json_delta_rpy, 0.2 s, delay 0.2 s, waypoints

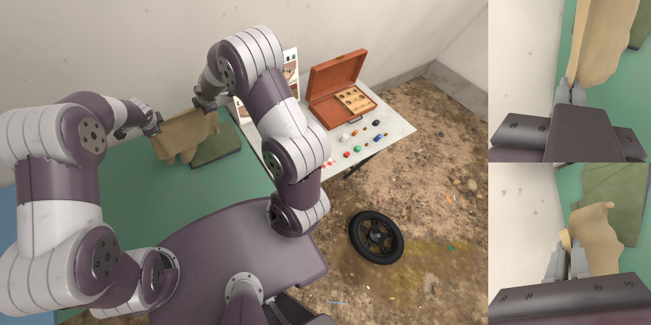R 580 -102 318, 56 3 -83, -83 -6 -56, 12. L 560 105 316, 54 4 -84, -84 -6 -55, 7. Base. Camera 2 -26 897, 42 -18 -89, -40 -92 0

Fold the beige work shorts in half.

{"right": {"position": {"x": 36.1, "y": -30.4, "z": 0.2}, "rotation": {"roll": -0.1, "pitch": -0.4, "yaw": -0.3}, "grip": 0.03}, "left": {"position": {"x": 36.4, "y": -28.1, "z": -0.2}, "rotation": {"roll": -0.1, "pitch": 0.8, "yaw": 0.1}, "grip": 0.06}}
